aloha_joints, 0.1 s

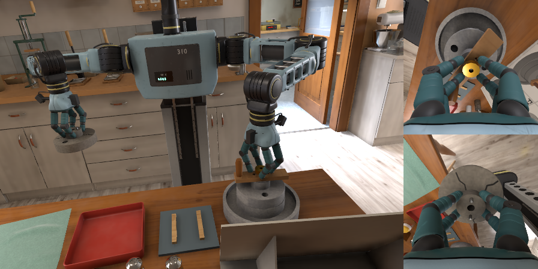R joints 104 98 -94 139 96 -98 -129, 309 -337 964, 0 0 -100, -98 18 0, 26, tips 19 -21 130, 19 22 131, -19 25 131, -19 -24 131. L joints 91 52 -95 97 -90 86 82, 500 242 902, 0 1 -100, 79 61 0, 23, tips 18 20 131, 19 -19 131, -19 -20 131, -19 19 131. Torso joints 657. Base. Camera 1075 114 1288, -90 -3 -43, 0 100 -7
[1.595, 0.909, -1.666, 1.686, -1.570, 1.493, 1.438, 0.20, 0.018, 0.020, 0.131, 0.019, -0.019, 0.131, -0.019, -0.020, 0.131, -0.019, 0.019, 0.131, 1.819, 1.714, -1.647, 2.422, 1.672, -1.707, -2.247, 0.23, 0.019, -0.021, 0.130, 0.019, 0.022, 0.131, -0.019, 0.025, 0.131, -0.019, -0.024, 0.131, 0.657, 0.000, 0.000, 0.000]

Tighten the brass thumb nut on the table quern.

[1.594, 0.918, -1.664, 1.694, -1.569, 1.487, 1.435, 0.20, 0.018, 0.020, 0.131, 0.019, -0.019, 0.131, -0.019, -0.020, 0.131, -0.019, 0.020, 0.131, 1.824, 1.713, -1.640, 2.422, 1.681, -1.715, -2.245, 0.10, 0.017, 0.002, 0.121, 0.022, -0.018, 0.107, -0.016, -0.015, 0.109, -0.016, 0.019, 0.103, 0.658, 0.000, 0.000, 0.000]
